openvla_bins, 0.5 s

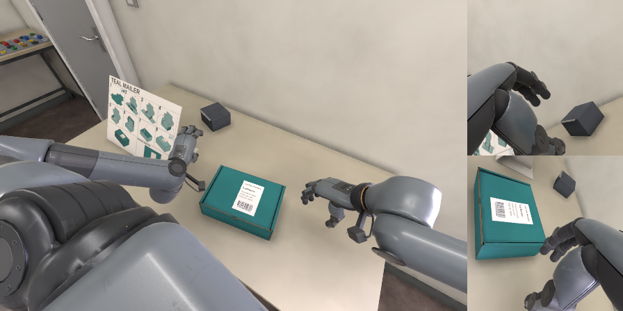R 224 144 533, 1 67 74, -47 -65 60, 60, tips 17 8 123, 27 85 125, 6 85 124, -16 85 121. L -129 -38 711, 12 -11 99, -11 99 12, 61, tips 16 -8 123, 27 -85 125, 6 -85 125, -16 -85 121. Base. Head 42 49. Camera 1498, 0 -65 -76

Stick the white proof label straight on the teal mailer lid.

156 127 117 129 137 139 160 128 128 128 128 128 128 128 128 128 128 128 128 125 123 130 128 128 127 161 128 128 128 128 128 128 128 128 128 128 128 128 128 128 128 128 128
